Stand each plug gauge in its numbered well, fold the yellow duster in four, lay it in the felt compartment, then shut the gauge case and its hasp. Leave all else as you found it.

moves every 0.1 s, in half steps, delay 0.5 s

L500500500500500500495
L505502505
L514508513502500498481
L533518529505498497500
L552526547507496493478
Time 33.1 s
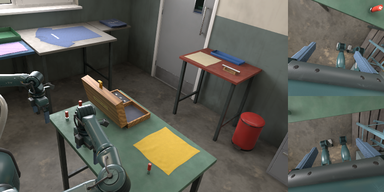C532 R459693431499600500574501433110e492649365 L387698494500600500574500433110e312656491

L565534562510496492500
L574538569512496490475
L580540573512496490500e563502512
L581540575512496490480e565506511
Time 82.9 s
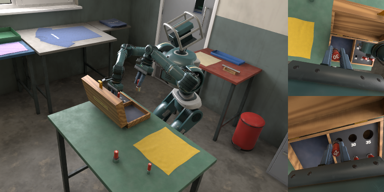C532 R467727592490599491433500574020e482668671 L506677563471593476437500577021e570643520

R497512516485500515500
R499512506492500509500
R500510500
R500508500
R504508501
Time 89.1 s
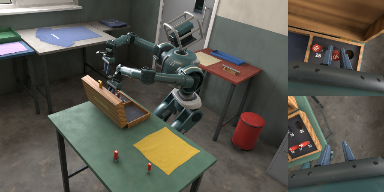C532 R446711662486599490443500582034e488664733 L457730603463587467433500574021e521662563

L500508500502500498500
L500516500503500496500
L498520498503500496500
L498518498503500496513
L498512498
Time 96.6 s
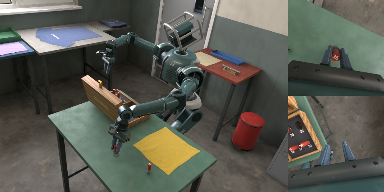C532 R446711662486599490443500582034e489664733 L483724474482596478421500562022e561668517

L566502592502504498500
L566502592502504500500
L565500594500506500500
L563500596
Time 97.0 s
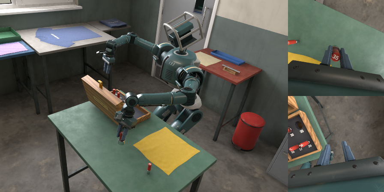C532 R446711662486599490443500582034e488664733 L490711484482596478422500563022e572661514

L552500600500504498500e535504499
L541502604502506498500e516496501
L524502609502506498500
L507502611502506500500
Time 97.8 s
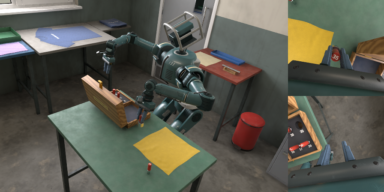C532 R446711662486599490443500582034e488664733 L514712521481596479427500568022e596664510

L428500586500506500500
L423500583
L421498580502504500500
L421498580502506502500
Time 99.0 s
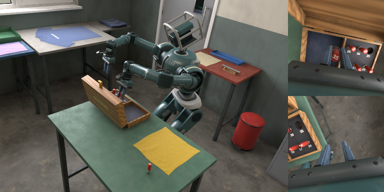C532 R446711662486599490443500583034e488664733 L479713582480596482435500576022e542650534

L432512564500504500500
L445526550
L466544530
L483558513500502502500
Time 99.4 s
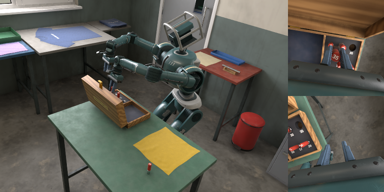C532 R446711662486599490443500583034e489664733 L462713599479596483438500578022e527652553

L493552503
L498536498
L498516498
L500504498
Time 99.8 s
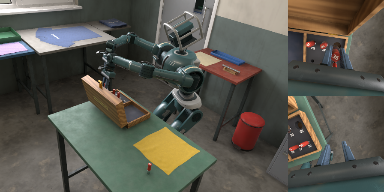C532 R446711663486599490443500583034e489664733 L450716612479596483439501579022e519657572

hold
hold
L502506500491500513500
L504514501483500523500
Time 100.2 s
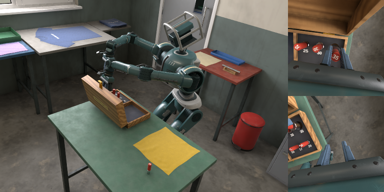C532 R446711662486599490443500582034e488664733 L448727614478596483440500580022e517663575

L504514503486500518500
L502510502
L502506502
L504506501502500498500
L498506498508500491500
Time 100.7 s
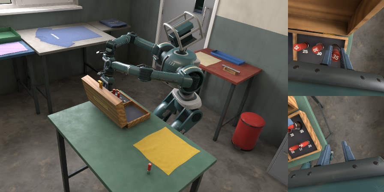C532 R446711662486599490443500582034e488664733 L448727614475595481440500580022e517663574

L495508495513500484500
L496506497511500486500
hold
hold
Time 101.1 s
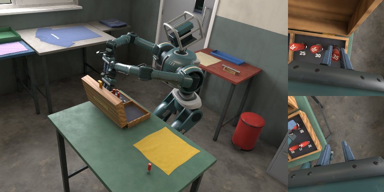C532 R446711662486599490443500582034e489664733 L448730614468591476440500580022e517663575

hold
L500506500
L498514500501500496500
L498520500503500496500
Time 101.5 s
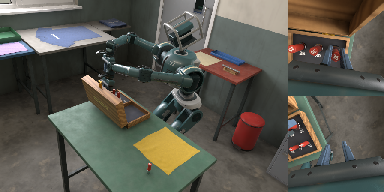C532 R446711662486599490443500582034e489664733 L448732613474595481440499580022e517666574

L498520500503500496512
hold
hold
hold
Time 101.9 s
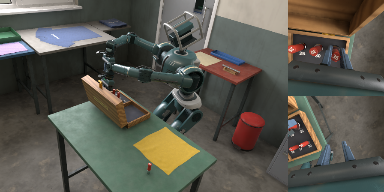C532 R446711662486599490443500582034e488664733 L448732613475595482440499580022e517666574

hold
L500488500
L500472500
L500448498
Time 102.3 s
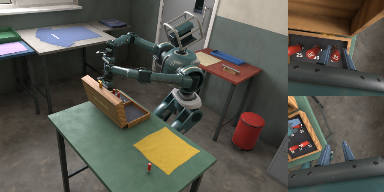C532 R446711662486599490443500582034e489664733 L447736613478596483440500580033e517669575

L503434496
L517442485502498498500
L532460472502496498503
L550480451502494498500
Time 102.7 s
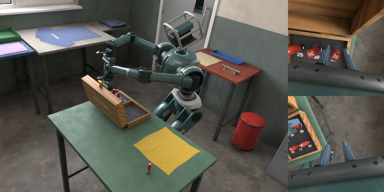C532 R446711662486599490443500582034e489664733 L447734613478596483440500580034e517668575

L568494436503494496505e536472411
L578500426503492496500e545476403
L582502424505490497500e553480404
L584502425505490495500
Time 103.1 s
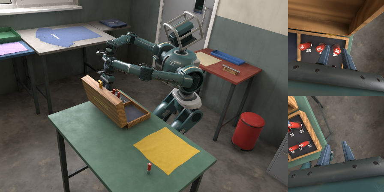C532 R446711663486598490443500582034e488664733 L450723611478596484439499579034e518662572

L584502423503490494505
L582502422503490494500
L580502422503490496500
L579502420505490497500
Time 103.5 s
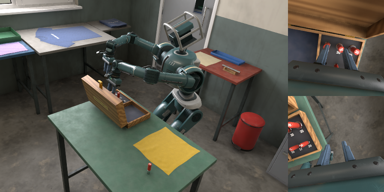C532 R446711662486599490443500582034e489664733 L462721600480597485436499577040e525656555

L577502417505490495500
L572500412503492494500e591508438
L566502411503492494500e594508447
L561500408503490496500
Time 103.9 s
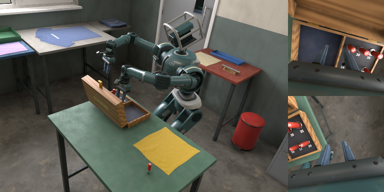C532 R446711662486598490443500582034e489664733 L481721581484598487430498571045e539654536

L557502405505490495500
L552500402505490495500
L546500399503490496500
L540500398503490496500
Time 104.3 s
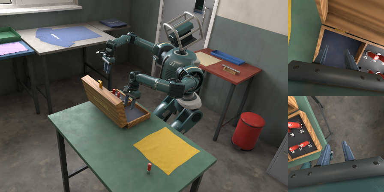C532 R446711662486598490443500582034e489664733 L495721566486598488426498567045e557656521

L536502397503490496500
L531502394503490496500
L527500393503492496500e545510499
L527500393503492496500
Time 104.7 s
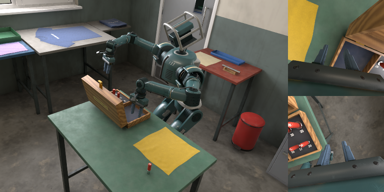C532 R446711662486599490443500582034e489664733 L509721543490599491421497561045e578660512

L527500393503490496500
L525502393503490496500
L525500393503490496500
L525500393503492496500
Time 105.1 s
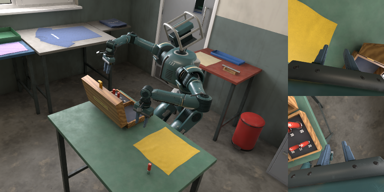C532 R446711662486598490443500582034e489664733 L516721521493600493417498555045e593666510

L525500393503492496500
L525500393503490496500
L525500395503490496500e464490499
L523504403503492496500e457488502
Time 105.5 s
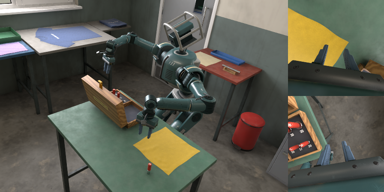C532 R446711662486598490443500582034e489664733 L521721498496600496413498550045e599668510

L519506414500494498500
L512512439500494498500
L505516466
L501512486
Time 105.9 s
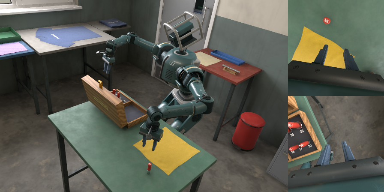C532 R446711662486598490443500582034e489664733 L526721478498600499410499544045e596668510

hold
hold
hold
hold
